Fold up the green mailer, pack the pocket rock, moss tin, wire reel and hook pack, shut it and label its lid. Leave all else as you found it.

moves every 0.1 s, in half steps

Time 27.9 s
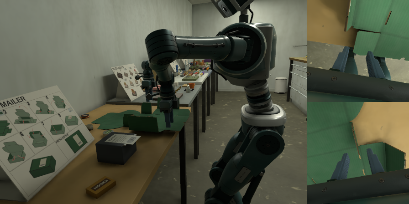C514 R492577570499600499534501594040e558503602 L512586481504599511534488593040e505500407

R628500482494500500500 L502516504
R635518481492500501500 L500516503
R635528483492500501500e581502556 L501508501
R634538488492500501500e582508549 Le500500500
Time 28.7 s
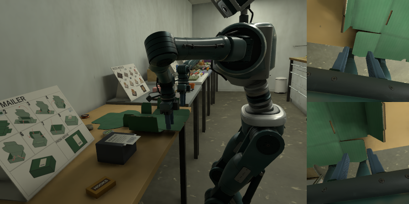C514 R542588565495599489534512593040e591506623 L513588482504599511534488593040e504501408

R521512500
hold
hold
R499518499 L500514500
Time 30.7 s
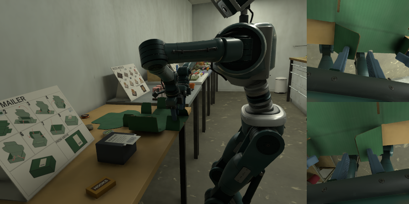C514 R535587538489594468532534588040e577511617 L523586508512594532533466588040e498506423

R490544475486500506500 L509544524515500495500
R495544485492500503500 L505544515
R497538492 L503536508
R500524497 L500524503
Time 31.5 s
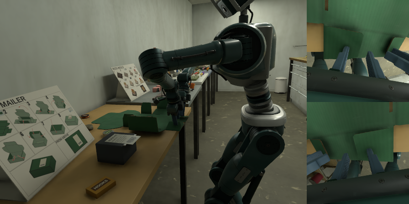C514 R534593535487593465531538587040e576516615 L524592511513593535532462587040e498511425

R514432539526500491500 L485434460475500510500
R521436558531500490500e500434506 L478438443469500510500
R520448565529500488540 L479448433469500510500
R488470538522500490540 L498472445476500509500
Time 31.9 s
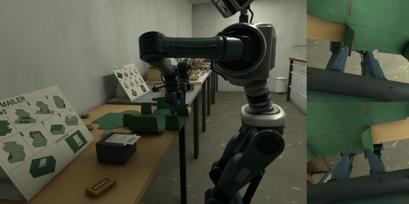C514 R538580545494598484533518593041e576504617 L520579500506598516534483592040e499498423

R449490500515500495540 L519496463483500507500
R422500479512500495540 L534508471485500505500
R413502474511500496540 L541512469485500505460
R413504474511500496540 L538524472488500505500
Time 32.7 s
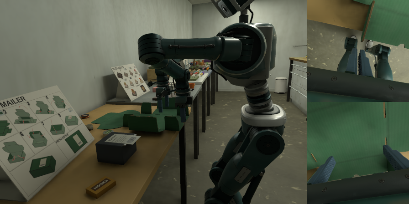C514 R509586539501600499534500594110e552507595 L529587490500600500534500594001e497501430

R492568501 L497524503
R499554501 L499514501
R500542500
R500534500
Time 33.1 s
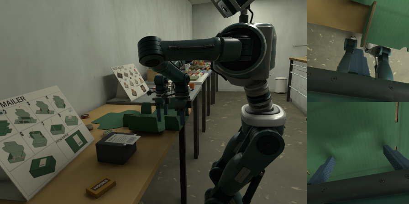C514 R508598539500600500534500594110e551514593 L529591491500600500534500594000e497503431

R500530500
R501530501
R501538501
R501540501 L497502500
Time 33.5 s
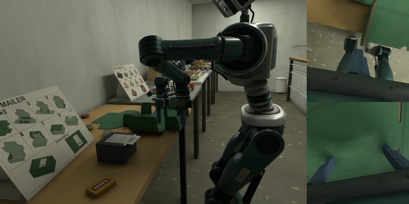C514 R508599539499600500534501594109e551515592 L529590491500600500534500594000e497503431

hold
hold
hold
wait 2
L492500503
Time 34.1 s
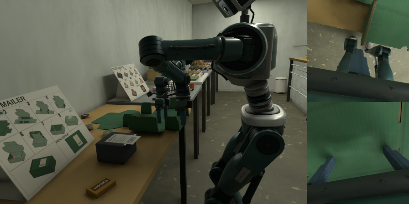C514 R508600539500600500534501594109e551515592 L529591490500600500534500594000e497503431

L490500502
hold
hold
L486498506
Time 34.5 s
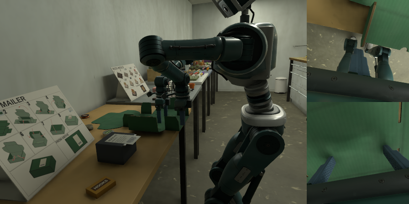C514 R508600539500600500534501594109e551515592 L529590491500600500534500594000e497503431

L475494513
L471486514
L474478512
L465468512
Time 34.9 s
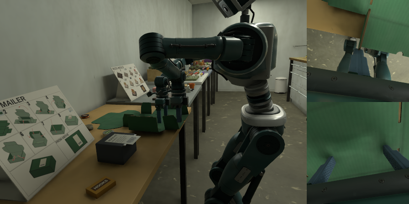C514 R508600539499600500534501594109e551515592 L525586493501600500534500594000e497500430

L454466516
L440470519
L433476524
L426486526e500486503
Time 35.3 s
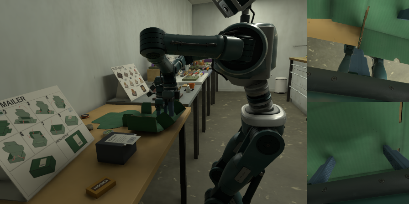C514 R507600539499600500534501594109e551515592 L514579497501600500534499594000e498496429

L426498526e499490513
L430512521e498502514
Re497514492 L437522519
L454526513
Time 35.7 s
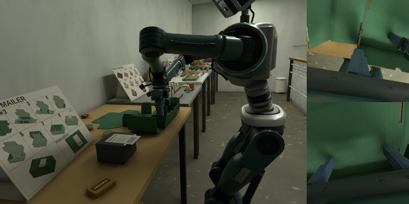C514 R507600539499600500534501594109e551515592 L502579501500600501534499594000e497495431

L475522507
L508504494
L539486483
L566476473
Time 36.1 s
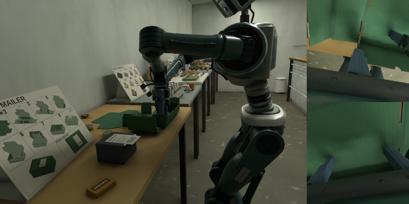C514 R507600539499600500534501594109e551514592 L506578500500600501534500594000e497495431

L569470473
L512468492
L436470518
L392480535499500501500
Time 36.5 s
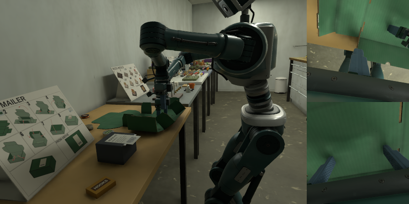C514 R507600539499600500534501594109e551514592 L504571499500600501534500594000e498492428

L381492541500500503500e495498533
L377500546500500503500
L375504547502500504500
L375508547502500504500
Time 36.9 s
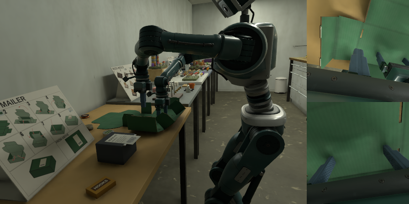C514 R507600539499600500534501594109e551514592 L479570509497600501534500594000e497494437

L377508546502500504500e496522568
L379514546502500504500
L382522545502500507500
L403550537
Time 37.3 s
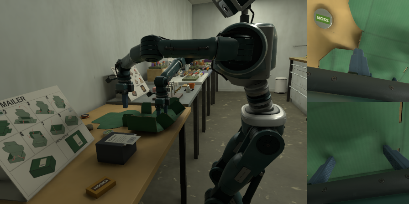C514 R507600539499600500534501594109e551514592 L456573518494600502534500594000e497500452

L422576530
L447586520
L468578512
L493552502
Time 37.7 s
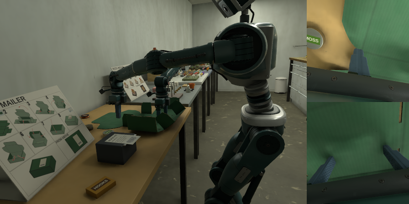C514 R507600539499600500534501594109e551514592 L447589521494600502534500594000e501514468

L515524495499500499500
L522498490e486478461
L521484492e486470464
L524476491e488464462
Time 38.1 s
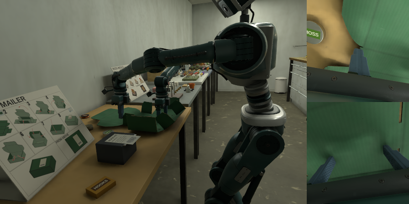C514 R507600539499600500534501594109e551514592 L451586519494600502534500594000e499512462

L531476490
L542476486501500499500
L551480481501500501500
L557488478502500504500
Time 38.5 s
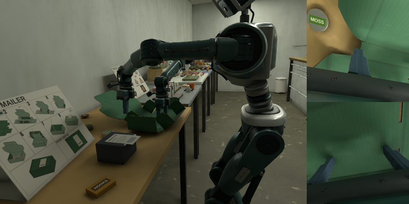C514 R507600539499600500534501594109e551514592 L459579516490599504534500594000e497504452

L560496478502502507500
L555506480502502510500
L553514480504500514500e502476459
L548522481505500512500e502482467
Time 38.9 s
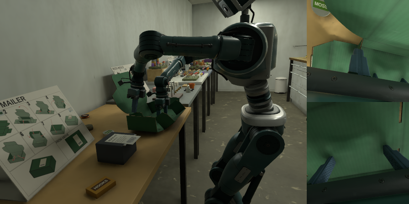C514 R507600539499600500534501594109e551514592 L470578512479598507534500594000e496497441

L543526485505500510500
L532528488502500507500
L519530493502500504500
L507526495
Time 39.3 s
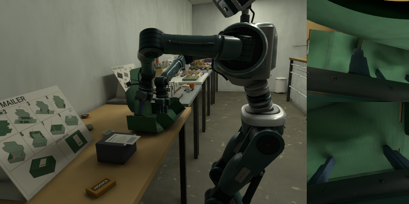C514 R507600539499600500534501594109e551514592 L477580510474596510534499594000e497496437

L500522497
hold
hold
R506508505503500505460
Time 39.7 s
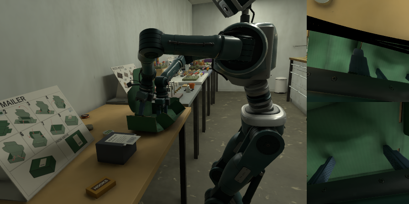C514 R507599539499600500534501594109e551514592 L477580510474596510534499594000e497496437

R510470509506500511460
R513422512507500517460 L493518499
R512388513507500522460
R527392530510500528460 L496518499499500501500
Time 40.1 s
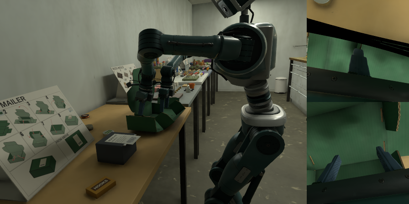C514 R511583541485599505534500594076e554504598 L477580510475596510534499594000e497496437

R544416553512500532463
R561458573513500533500
R566502580512500532500
R543550557510500525500
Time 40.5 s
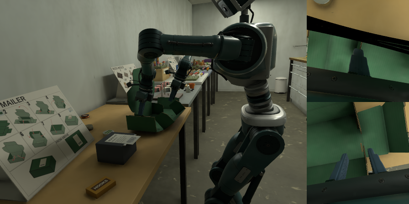C514 R523576556462591513534501594044e569497611 L477580510474596510535499594000e497496437

R514586526508500518500
R495600509506500514500
R489590504504500511500
R483560507502500507500
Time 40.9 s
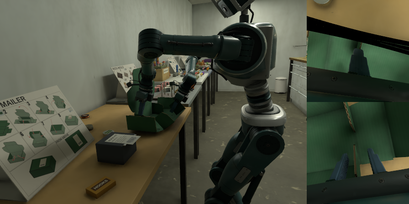C514 R523595558454587517534500594044e569510612 L477580510474596510535499594000e497496437

R476528509501500501496
R469506510e490490494
R461504514500500500493
R454508518498500496500
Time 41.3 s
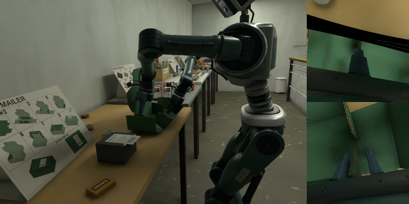C514 R517595560453587517534500594036e568510611 L477580510474596510535499594000e497496437

R450514520497500492491 L497516497
R453520520496500489500 L497508497
R460524515496500489486 L499500499
R472528510498500490500 L497498500500500500500
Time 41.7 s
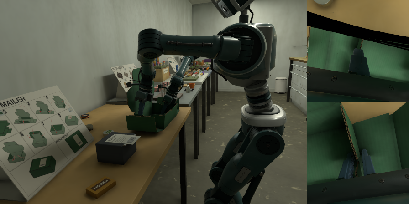C514 R508598563460591514534500594014e565508609 L477580510474596510535500594000e497496437

R481530507497500492481
R492524503 L500502500
hold
hold
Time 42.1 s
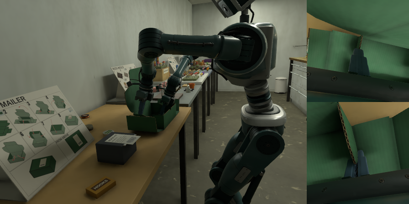C514 R507598563463592513534500594003e564508608 L477579510474596510535499594000e497496436

hold
R497522503500500500500
hold
hold
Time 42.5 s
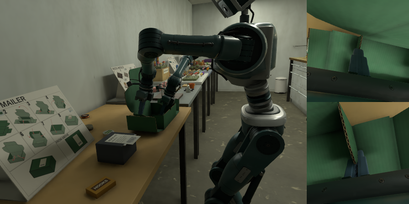C514 R507598563463592513534500594003e564508608 L477579510474596511535499594000e497496436

R497526503 L500488500500500500540
R497528503 L504470498500500497540
L516454488505500491540
L532454473510502482540e512478441
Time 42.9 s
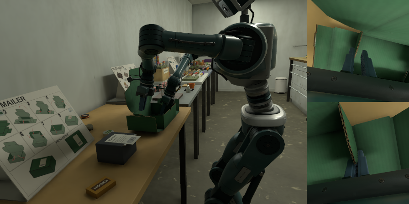C514 R507598563463592513534500594003e564508608 L480572508478597513535496594020e497493433

L544466456515504474540e519486415
L551476452519504466540
L555484447521506465540
L551488446522506466540
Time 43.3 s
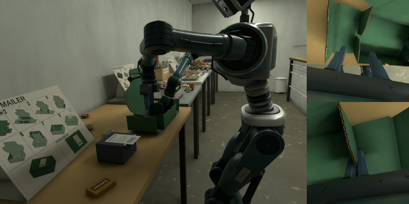C514 R507598563463592513534500594003e564508608 L492567497500596527535475590056e502493414

L534494437528504466533
L513500431531504471500
L493506435533502478500
L484514454528500487500
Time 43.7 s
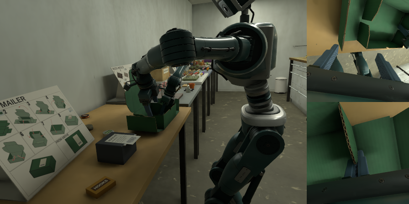C514 R507598563463592513534500594003e564508608 L494567483517586547530449581084e514501393

L489542482517500493500
L498566509
L504572520e479516524
L504560517
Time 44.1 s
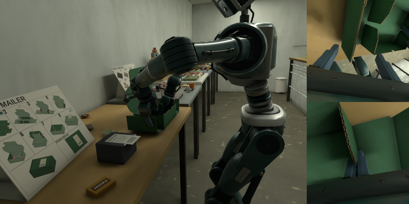C514 R507598563463592513534500594003e564508608 L494579484519584551529445578084e514506392

L501534508
hold
hold
hold
L498540511500500500496
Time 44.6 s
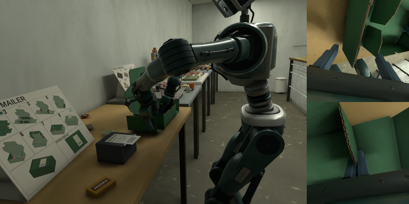C514 R507598563463592513534500594003e564508608 L494581484519584551529445578084e513507393

L501574520500500500490
L504564525504500496500
L505524528510498495500
L504492522512498495500
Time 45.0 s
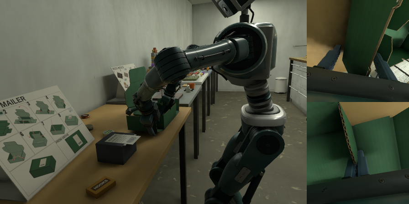C514 R507598563463592513534500594003e564508608 L495592489520582554528442577074e510513398

L502474515514500496514
L502462515514500496500
L506458521512500495519e504488493
L506458527511500494500
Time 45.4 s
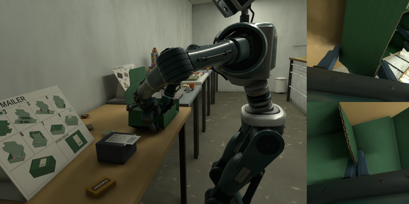C514 R507598563463592513534500594003e564508608 L497584492522575562526434571075e512512396

L508462531510500495500
L509466535508500497500
L511470539505500497500
L511476542505500497500
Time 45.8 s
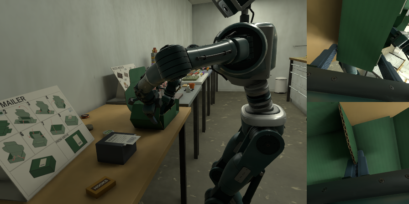C514 R507598563463592513534500594003e564508608 L499577499524571566525430567094e511511397

L513480543508500497500
L511488542508500497500
L509496535505500497476
L501508517500500500500
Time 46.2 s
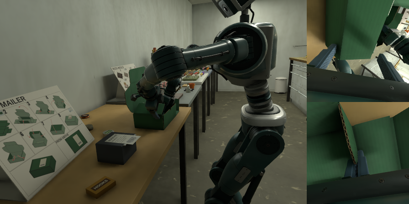C514 R507598563463592513534500594003e564508608 L502573507525568569523426564092e508511401

L496518499493500502474
L494520498480500501500
L496518502466502499490e470462549
L496516507460502500500
